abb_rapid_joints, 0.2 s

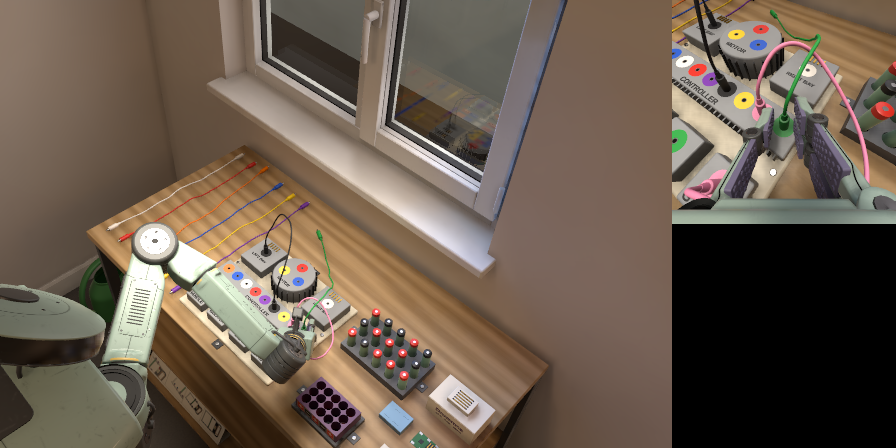R joints -48 109 102 135 129 98 -125, 709 12 862, 65 45 -61, 57 -82 0, 23. Torso joints 616. Base. Camera 76 -653 2170, 52 47 -71, 71 -71 4
MoveAbsJ [-48.0,108.7,102.1,135.3,128.8,97.6,-125.2], vmax, fine, tool0;
g_MoveTo 22.9;
Set_torso [616.3];
Set_base [0.0,0.0,0.0];

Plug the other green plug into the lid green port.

MoveAbsJ [-50.2,112.2,94.3,138.4,122.1,98.3,-122.9], vmax, fine, tool0;
g_MoveTo 27.6;
Set_base [0.1,0.0,0.0];
